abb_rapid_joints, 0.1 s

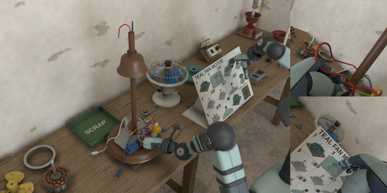R joints 170 18 31 75 59 -49 -41, 500 -242 313, 0 0 -100, 100 0 0, 81, tips 13 -10 103, 18 89 104, 3 90 105, -11 90 102. L joints 156 0 19 128 56 41 126, 571 234 168, 95 -27 -15, -27 -96 0, 0, tips 10 -33 105, 20 -38 104, 6 -47 106, -8 -37 47. Torso joints 474. Camera -164 769 1060, 63 -47 -61, -60 -80 0
T_ROB_R: MoveAbsJ [170.1,18.4,30.8,75.2,59.2,-49.3,-41.3], vmax, fine, tool0;
T_ROB_R: g_MoveTo 80.6;
T_ROB_R: Set_thumb [12.5,-10.3,103.3];
T_ROB_R: Set_index [17.8,89.0,104.3];
T_ROB_R: Set_middle [3.3,89.6,105.3];
T_ROB_R: Set_ring [-10.5,89.9,102.2];
T_ROB_L: MoveAbsJ [155.9,-0.2,18.5,127.5,56.4,40.8,125.8], vmax, fine, tool0;
T_ROB_L: g_MoveTo 0.0;
T_ROB_L: Set_thumb [10.5,-33.1,104.9];
T_ROB_L: Set_index [19.7,-37.6,103.9];
T_ROB_L: Set_middle [5.6,-46.7,105.8];
T_ROB_L: Set_ring [-8.4,-36.5,46.9];
Set_torso [473.9];

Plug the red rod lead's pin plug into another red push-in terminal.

T_ROB_R: MoveAbsJ [169.8,18.3,30.9,75.0,59.1,-49.2,-41.2], vmax, fine, tool0;
T_ROB_L: MoveAbsJ [153.3,-1.4,18.0,127.8,58.1,42.4,129.1], vmax, fine, tool0;
T_ROB_L: Set_thumb [14.2,-53.0,97.0];
T_ROB_L: Set_index [17.2,-32.3,101.5];
T_ROB_L: Set_middle [4.6,-37.3,101.3];
T_ROB_L: Set_ring [-8.4,-35.8,47.2];
